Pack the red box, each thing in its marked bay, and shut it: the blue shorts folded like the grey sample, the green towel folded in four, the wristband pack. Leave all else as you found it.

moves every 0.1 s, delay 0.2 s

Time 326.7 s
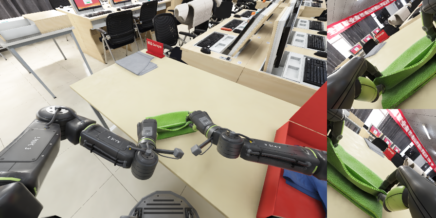C549 R532624336482588545466452581000t515545622i516561626m503559626r487552622l472554609e621583270 L490622326498588548504548412000t511454622i518440626m501442626r487450621l473448610e420579306 E500549

hold
R500498501500500500500 L499499500501500500500m503513494
R499498502t503521490i504480493m501491496r500501500l500502500 L499499501t507480490i502519493m503510496r500498500l499498500
R499498502t501504498i504489496m501496498r500504500l500505500 L499498502t505497499i502509497m502504498r500494500l500495500
R498498502t499490502i503498499m501501499r500508500l501506500 L499498502t504511502i502500499m502499499r500490500l500493500
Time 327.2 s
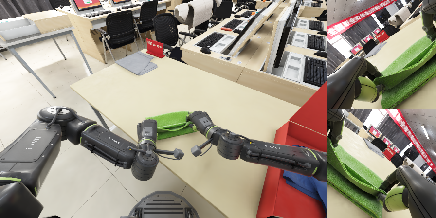C549 R532624336481587545466451581000t515545622i516561626m503559626r487552622l472554609e621583269 L490622326498587549504549413000t511454622i518440626m502442626r487450621l473448610e421580306 E500549

R497497502t497489502i501500499m500502500l501506500 L499498502t503513503m501498499r500491500
Rt497488502i501502499m500504500r500507500l500507500 L499498502t503513502i500498499m502497499r500493500l500492500
R498497501t498491501i501503500 L499498502t501510501i499497499r500496500
R498497501499500500500t500497500i500502500 L499498501t500504500m500498500l500495500
Rt500501500 L499498500t499500500i500499500
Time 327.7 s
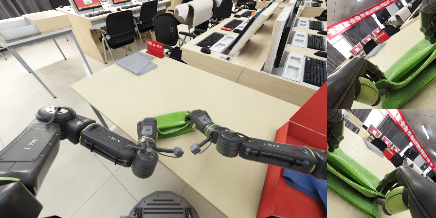C549 R532623337482587545467451581014t515531625i521561625m504561625r487561622l473563609e621583270 L489622328498587549504549413014t516468624i521440625m504439625r487439621l473438610e420579306 E500549

R499498500t501502500 Lt500498500
Lt500498500
hold
R499499499
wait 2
R498500499
L499500499
hold
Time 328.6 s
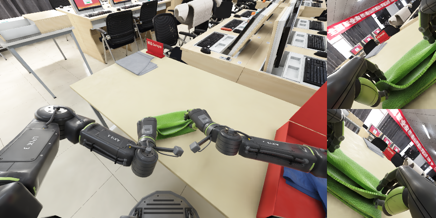C549 R531623338482588544467452581017t515531625i521562625m504562625r487563622l472565609e620583271 L489621328498587549504549413016t515469624i521438625m504438625r487437621l473435610e420579306 E500549

L499499499
hold
R500498498i500501500m500501500r500501500l500501500 L500498498t500501500i500499500m500499500r500499500l500499500
R501497495 L501497495499500500500
R501496491498500499500t500497500i500503500m500503500r500503500l500503500 L502496492497501500500t500503500i500497500m500497500r500497500l500497500
R501496488497499498500 L503495489495500500500t500502500
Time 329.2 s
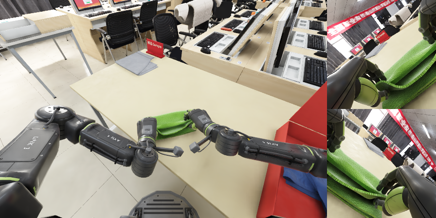C549 R531623338482588544467452581017t515531625i521562625m504563625r487563622l472565609e620583271 L489621328498587549504549413016t515469624i521438625m504437625r487437621l473435610e420579306 E500549

R502495485496499498500t500497500i500503500m500503500r500503500l500503500 L503494486494500500500t500502500i500497500m500497500r500497500l500497500e506499503
R503495482494500498500 L504495482494500500500e508501503
R503494483493500497500t500498500i500502500m500502500r500502500l500502500 L504494483494500499500t500502500i500498500m500498500r500498500l500498500e508497504
R502493487494500497500 L503494486493500499500e508487507
R501492492494500497500t500498500i500502500m500502500r501502500l500502500 L501491492493500500500t500503500i500498500m500498500r500498500l500498500e505481508
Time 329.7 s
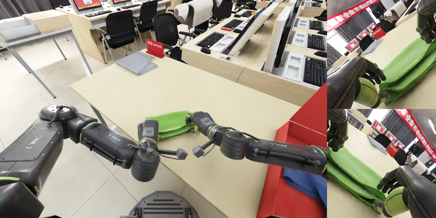C549 R533621330484592537465460585024t515527625i521566625m504567625r487567622l472569609e622580270 L491619320498592540504540408023t515472624i521434625m504433625r487433621l473431610e422579307 E500549

R500488498493500497500t500498500 L499487498493500500500e498484504
R500483502493500497500t500497500i500503500m500503500r500502500l500503500 L498483502493500499500t500503500i500497500m500498500r500497500l500497500e492487501
R500480504493500497500i500502500m500502500r500502500 L496480504493500499500m500498500e490483501
R500478504494500497500t500497500i500503500m500503500r500503500l500503500 L496478504493500499500t500503500i500497500m500497500r500497500l500497500e489475503
R500477505494500497500 L496476504493500500500e491469503
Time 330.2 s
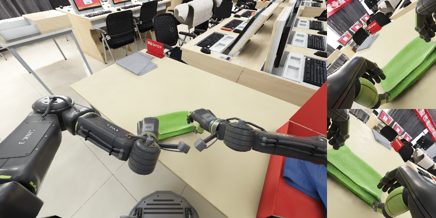C549 R533616328489596527463471588029t515525625i521569625m504569625r488569622l472571609e622575273 L492614318498596529504529404029t515475624i521431625m504431625r487431621l473429610e423572309 E500549

R500478506494500497500t500497500i500502500m500502500r500503500l500502500 L496477505493501500500t500503500i500498500m500497500r500498500l500498500e489467501
R500480507494500497500 L495480507493501499500e487468498
R500482508494500497500t500497500i500502500m500502500r500502500l500502500e494486513 L495482508494500499500t500503500i500498500m500498500r500498500l500497500e489474497
R498482510494500498500 L495482510494500500500i500498500
R497483513495500498500t500498500i500503500m500503500r500502500l500503500 L495483512494500500500t500503500i500497500m500498500r500497500l500497500
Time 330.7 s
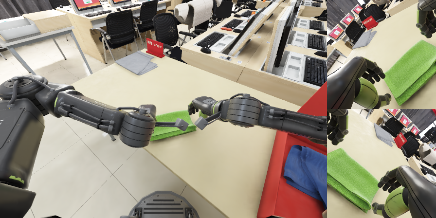C549 R534603331494599514462485591036t515521625i521572625m504572625r488574622l472575609e620567280 L489602321499599514504514401036t515479624i521428625m504427625r487427621l472425610e417555309 E500549

R497485514495500497500 L495485514494500499500
R497485514495500498500t501498500i500502500m500502500r500502500l500502500 L496485514495500499500i500498500m500498500r500498500l500498500
R496487513495500498500 L496487513496500500500
R497490510t500498500i500501500m500501500r500502500l500501500 L497490510496500500500t500501500i500499500m500499500r500499500
R498493507498500499500t500499500r500501500 L497493508m500499500
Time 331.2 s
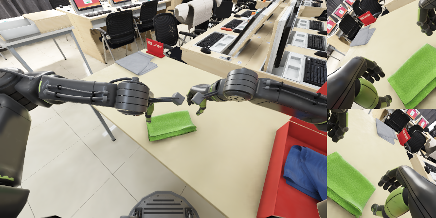C549 R533596338498600504462496592042t515518625i521576625m504576625r488576622l472578609e616561287 L488594327500600504504504400042t515482624i521424625m504424625r487424621l472421610e412549307 E500549

R499495504 L498496504499500500500
L499498501
hold
hold
hold
hold
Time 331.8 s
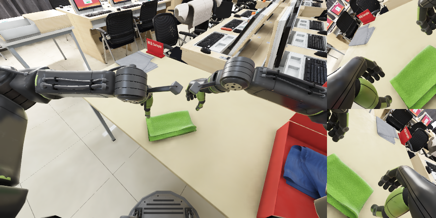C549 R533594341500600501462499592044t515517625i521576625m504577625r488577622l472579609e613559291 L487592330500600500504500400044t514483624i521424625m504423625r487423621l472421610e411548306 E500549

hold
R500499499
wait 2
R497500501499500499500 L494497499
R494500503499501499500t500499500i500501500m500501500r500501500l500501500 L488495499
R490501504498502499500 L480492498501501500500
R487503506497502499500t500498500i500502500m500502500l500502500 L474491498502501500500e474495484
R485505507497503499500m500501500r500501500 L469489498502501500500e469493479
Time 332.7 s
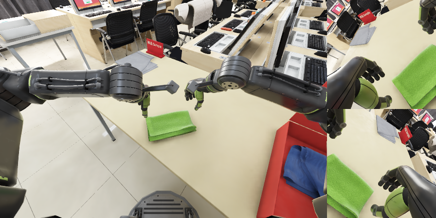C549 R531594342500600499463501593045t515517625i521577625m504577625r488578622l472579609e611560292 L483591330500600500504500400044t514483624i521424625m504423625r487423621l472421610e408548305 E500549

R484507507497503499500m500501500r500502500 L465488498502502500500
R483509507497503498500t500499500 L463487498502502500500
R483510507496503498500t500499500i500501500m500501500l500501500 L464488498502502500500
R483511507496503499500 L464488499503502500500
R484513506496503499500 L464488499503502500500
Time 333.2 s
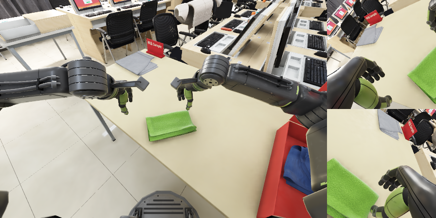C549 R524598346502600493467507594048t515515625i521578625m504578625r488579622l472581609e603561299 L468586330500600503501503400044t514483624i521424625m504423625r487423621l472421610e392546293 E500549

R484516505495504498500 L464489498504503500500
R483518504495504498500 L464489498505503500500
R483521504495503499500 L464489498505503500500
R484522504495503499500 L465489498504503500500
R486521503495503499500e481506507 L469491499504503500500
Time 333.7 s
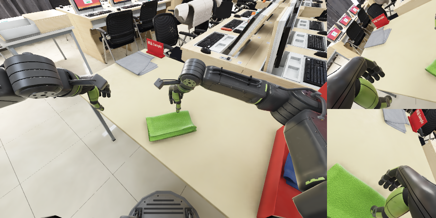C549 R514607349505598483474518595049t515515625i521579625m504579625r488580622l472582610e591564306 L447580330501599511496511401044t514483624i521424625m504423625r487423621l472421610e377548272 E500549

R489519501496502499500 L474492499504502501500
R492514501498502499500 L481494499503501501500
R495509500498501500500 L488495499502501500500
R499504500
R500501499500500500500
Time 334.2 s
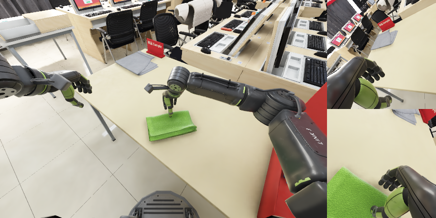C549 R508617350506597475479526594049t515515625i521579625m504579625r488580622l472582610e582567309 L433576330502599517492517402044t514483624i521424625m504423625r487423621l472421610e370550253 E500549

L501499499
hold
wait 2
R502498499 L502498499
L503498499
hold
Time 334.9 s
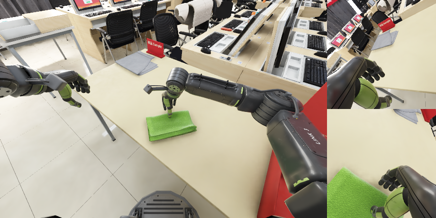C549 R507618350506596474479526594049t515515625i521579625m504579625r488580622l472582610e581568310 L432576330502598517491518402044t514483624i521424625m504423625r487423621l472421610e369550251 E500549

hold
L501499499
hold
R501501499
R501505499
R501508499
R501508500
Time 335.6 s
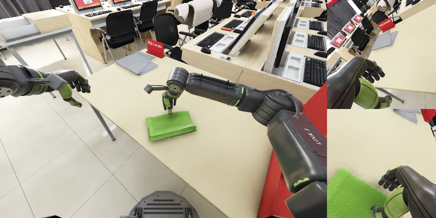C549 R508618350506596474479526594049t515515625i521579625m504579625r488580622l472582610e581568309 L432576330502598518491518402044t514483624i521424625m504423625r487423621l472421610e369550252 E500549

R500508500
R500508499501500501500
R501507499
hold
hold
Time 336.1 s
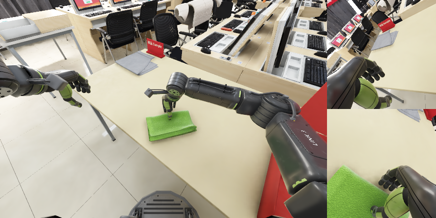C549 R508623350506597475479526594049t515515625i521579625m504579625r488580622l472582610e581571309 L432576330502598517491518402044t514483624i521424625m504423625r487423621l472421610e369550252 E500549

hold
R501499499
R501500499
R501501498
R501502498
R501502498
R501502499
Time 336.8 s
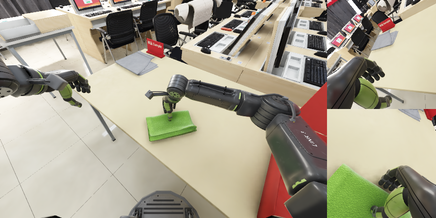C549 R508625350506597475479526594049t515515625i521579625m504579625r488580622l472582610e582572308 L432576330502598517491518402044t514483624i521424625m504423625r487423621l472421610e369550252 E500549

R501502499
R501502498
R501502498
R501503498
hold
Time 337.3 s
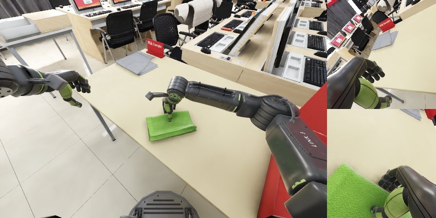C549 R508626350505597475479525594049t515515625i521579625m504579625r488580622l472582610e582572308 L432576330502598517491518402044t514483624i521424625m504423625r487423621l472421610e369550252 E500549

R501502498
Ri500501501
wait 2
R502503496498500499500t500504500i500498500m500499500r500493500l500494500
R502503494497500499500t501514498i500493499m500496499
R502504493496500498500t502526495i500486498m500493499
R502503495496500499500t503536488i499480495m500489497r500496500l501496500
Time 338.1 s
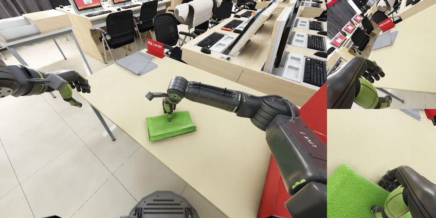C549 R508626350505597475479526594047t515516625i521578625m504579625r488576622l472578610e582573308 L432576330502598517491518402044t514483624i521424625m504423625r487423621l472421610e369550252 E500549

R502502496496500499500t503532488i499482496m500489498r500495500l501495500
R502501498497500499500t502522491i500486496m500490498r500493500l500493500
R501501498497500499500t502514495i500488498r500494500l500493500
R501501498497500499500t501511497i500489498m501494500r500494500l500494500
R501501498497500499500t500508498i499490498r500495500l500495500
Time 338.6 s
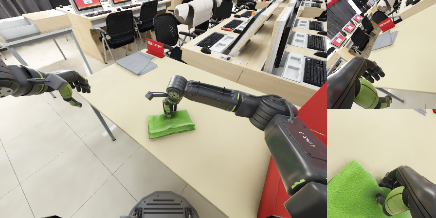C549 R508627348507595469480531593009t517541620i521565624m504566623r488568622l472570610e581573309 L432576330502598517491518402044t514483624i521424625m504423625r487423621l472421610e369550252 E500549

R502501497497500499500t500505499i500492498r500495500l500496500
R502502497497500499500t499503500i500493499m500497500l500496500
R502502498497500499500t499501500i500494499r500497499
R501502498497500499500
R501502497497500500500t500505499i500494499m500497500r500498500l500498500
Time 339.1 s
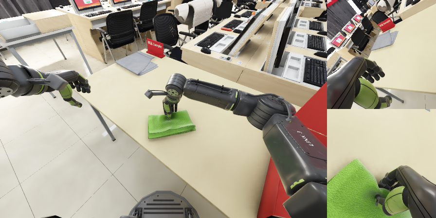C549 R508627348508593464480536591010t517538622i521563625m504564624r488561622l473562610e579572309 L432576330502598517491518402044t514483624i521424625m504423625r487423621l472421610e369550252 E500549

R501502497497500500500t500508498i500493499
R502502497497500499500t500512496i500492498m500496499r500498500
R501502497497500499500t501516494i499489496m500495498r500498500l500499500
R501502497497500499500t500514495i499490497r500498500l500498500
Rt500512496i499491497m500496499
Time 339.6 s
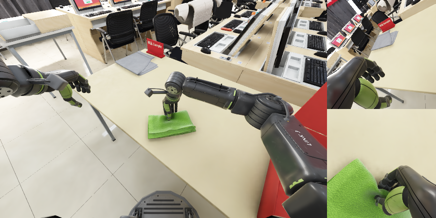C549 R509627347509591460481541589009t517537623i521561625m504562625r487559622l473560610e578572310 L432576330502598517491518402044t514483624i521424625m504423625r487423621l472421610e369550252 E500549

Rt500511496i500492497
Rt500510497i500493498m500497499r500498500
Rt500509497
Rt500510497
Rt501519493i499488496m500494498
R502501498t502525489i499484494m501493497
R502501498500499500500t503530485i499481492m501491496
R502501498501499501500t503530484i499480492m501491496l500499500
hold
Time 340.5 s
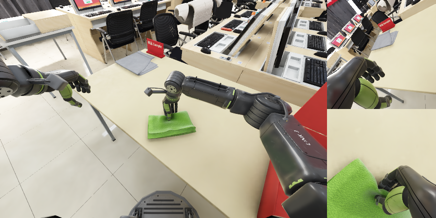C549 R509627347510590458481543588007t517539623i521561625m504560625r487557622l473558610e577572310 L432576330502598517491518402044t514483624i521424625m504423625r487423621l472421610e370550252 E500549

R502501498t503530484m500491496r500499499
Rr500498499l500499500
Ri500479491m500490496
hold
hold
Rt503530484i497479492l500499500
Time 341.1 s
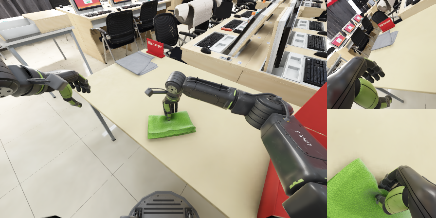C549 R509627347509591459480542588006t516540622i521561625m504560624r487556622l473557610e578572310 L432576330502598517491518402044t514483624i521424625m504423625r487423621l472421610e370550252 E500549

hold
Rm501490496r500499500
Rt503531484r500498500
Ri497479491m501490496
R502500498l500499500
R502497497t503532484m500489496
R502492496
R502485494i497478491r500498500
R502480494500499500500t504532483i498477491m501489495l500499500
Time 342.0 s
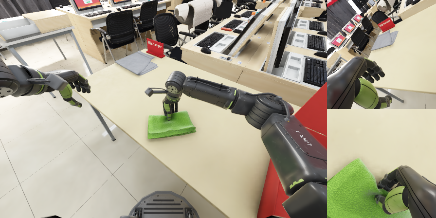C549 R509626346509591459480542588005t517540623i522560626m504559625r487554622l473556610e578572309 L432576330502598517491518402044t514483624i521424625m504423625r487423621l472421610e370550252 E500549

R502476493
R503474493500498500500t504532483i500476490m502489495
R505473493500497500500t503533482i491482492m501488495r500498499l500498500
R507474493501497500500m501488495e508485500
R507474492501496500500t505532483i499478491
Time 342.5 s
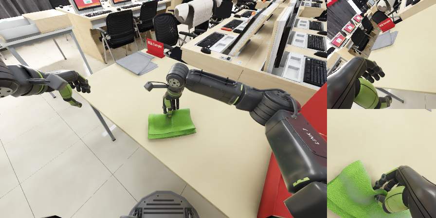C549 R510616343510591459478542588002t516540623i527557625m503558625r487553622l473555610e580568310 L432576330502598517491518402044t514483624i521424625m504423625r487423621l472421610e369550252 E500549

R507475492500496500500
R507474493500497500500i497478490
R506474495501496500500t505533483i499477490r501498500
R506474496501495500500t505533482m502488494
R506474497501495500500m502487494l499499499
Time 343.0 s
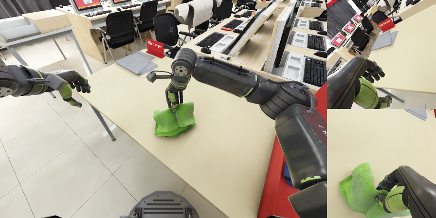C549 R513602340512591461473541587003t515541623i522559626m503558626r487552622l473553610e584561310 L432576330502598517491518402044t514483624i521424625m504423625r487423621l472421610e369550252 E500549

R507474499501494501500
R507474501500494501500
R508474502501494500500m501487494
R507475503501494500500
R507477504501495500500
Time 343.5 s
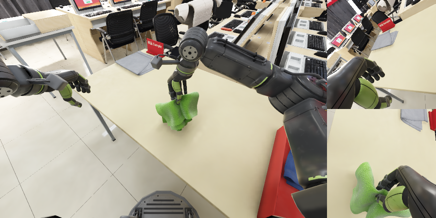C549 R516589340515592464464539585002t516541623i522559626m504558626r488551622l472552609e587554309 L432576330502598517491518402044t514483624i521424625m504423625r487423621l472421610e369550252 E500549

R506482503500496500500
R505487502t504533482
R503491501500498501500
hold
hold
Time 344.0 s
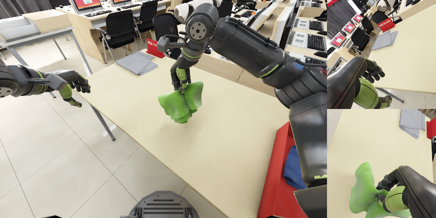C549 R519579342518592466457538582002t516541623i522559626m504558626r488551622l472552609e587549309 L432576330502598517491518402044t514483624i521424625m504423625r487423621l472421610e369550252 E500549

hold
hold
hold
R501500499
hold
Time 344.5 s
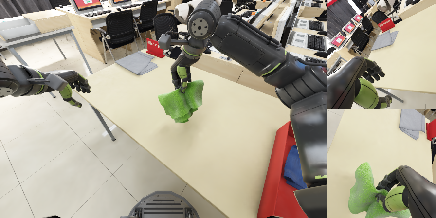C549 R519577342518593467456538581002t516541623i522559626m504558626r488551622l472552609e587549309 L432576330502598517491518402044t514483624i521424625m504423625r487423621l472421610e369550252 E500549

hold
hold
hold
hold
hold
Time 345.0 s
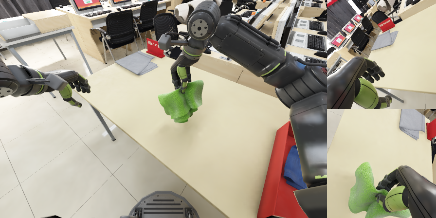C549 R519578342518593467456538581002t516541623i522559626m504558626r488551622l472552609e587549309 L432576330502598517491518402044t514483624i521424625m504423625r487423621l472421610e369550252 E500549

hold
hold
hold
hold
hold
